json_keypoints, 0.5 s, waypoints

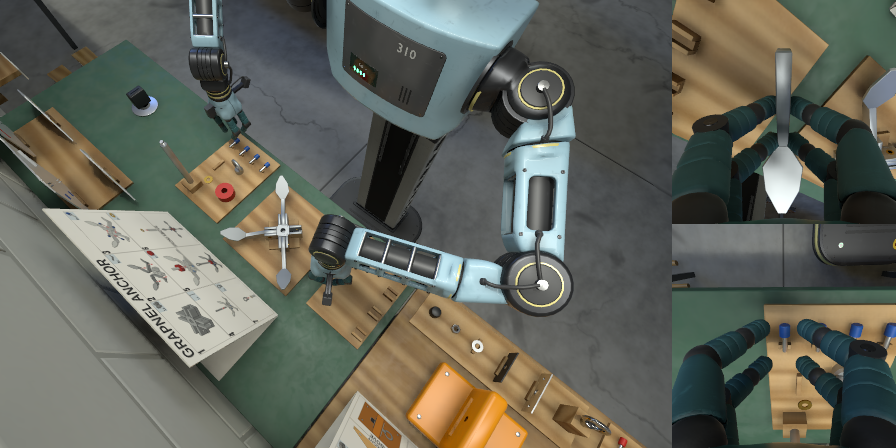R 252 -369 59, 0 0 -100, 2 100 0, 21, tips 19 -19 131, 19 19 131, -19 19 131, -19 -19 131. L 407 117 92, 0 0 -100, 54 -84 0, 3, tips 18 9 130, 19 -10 130, -19 -10 131, -19 9 131. Base. Camera 561 230 843, -31 -22 -92, -63 77 3
{"right": {"points": [252.3, -368.6, 178.8, 251.7, -389.1, 58.8, 252.4, -347.9, 58.8], "thumb": [18.6, -18.8, 131.2], "index": [18.6, 18.5, 131.1], "middle": [-18.6, 18.5, 131.1], "ring": [-18.6, -18.6, 131.1]}, "left": {"points": [406.2, 116.6, 211.6, 412.9, 107.3, 91.6, 400.4, 126.7, 91.6], "thumb": [18.3, 9.0, 130.0], "index": [18.6, -10.3, 130.5], "middle": [-18.6, -10.4, 130.7], "ring": [-18.6, 8.9, 130.9]}, "base": [0.0, 0.0, 0.000]}

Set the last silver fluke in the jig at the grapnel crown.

{"right": {"points": [252.0, -368.8, 178.8, 251.4, -389.3, 58.8, 252.2, -348.2, 58.8], "thumb": [18.6, -19.2, 130.6], "index": [18.6, 18.9, 131.2], "middle": [-18.6, 18.9, 131.2], "ring": [-18.6, -18.9, 131.2]}, "left": {"points": [346.0, 20.1, 208.0, 341.2, 11.5, 88.0, 351.6, 28.6, 88.1], "thumb": [18.4, -14.0, 116.1], "index": [18.6, 24.9, 105.0], "middle": [-18.6, 25.0, 105.1], "ring": [-18.6, -27.8, 104.2]}, "base": [0.2, 0.4, 0.000]}
